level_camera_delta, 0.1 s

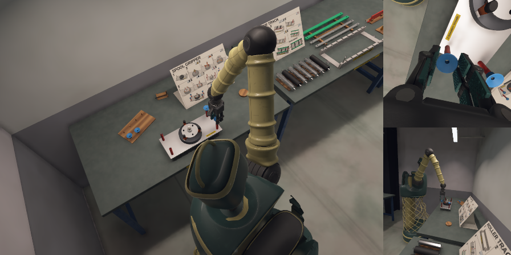R 16 1279 910, 0 100 0, -63 0 78, 36. Base. Camera 2289, -9 83 55, 99 11 0

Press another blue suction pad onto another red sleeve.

R500510500500500500464
